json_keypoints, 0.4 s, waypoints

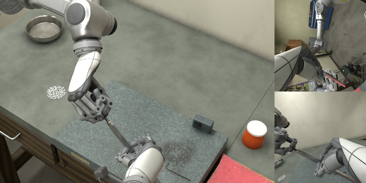R 663 -118 285, -26 76 -59, 86 46 21, 0, tips 18 41 123, 19 62 124, 7 49 67, -11 46 60. L 615 -72 356, 51 -48 -71, 73 69 6, 0, tips 19 -44 122, 19 -60 123, 7 -47 73, -11 -44 65. Camera 565 -689 1092, 14 67 -73, 98 -18 2
{"right": {"points": [694.3, -209.5, 356.5, 654.4, -122.6, 283.4, 671.6, -113.4, 287.6], "thumb": [18.0, 40.8, 122.9], "index": [19.3, 62.3, 124.3], "middle": [7.2, 48.5, 67.4], "ring": [-10.7, 46.3, 60.5]}, "left": {"points": [553.4, -14.7, 441.3, 622.3, -65.3, 356.5, 607.8, -79.0, 355.2], "thumb": [18.6, -44.1, 122.2], "index": [19.2, -59.7, 123.4], "middle": [7.3, -46.8, 72.8], "ring": [-11.2, -44.4, 65.3]}}

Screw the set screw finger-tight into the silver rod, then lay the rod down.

{"right": {"points": [693.7, -209.8, 357.2, 653.9, -122.8, 284.1, 671.1, -113.6, 288.3], "thumb": [20.5, 70.8, 104.8], "index": [24.2, 36.0, 107.1], "middle": [7.2, 48.5, 67.3], "ring": [-10.8, 46.3, 60.4]}, "left": {"points": [552.9, -17.0, 441.2, 622.4, -72.4, 359.9, 605.4, -75.5, 349.9], "thumb": [19.3, -49.2, 120.2], "index": [19.2, -56.4, 122.2], "middle": [7.2, -46.8, 73.3], "ring": [-11.2, -44.0, 65.6]}}
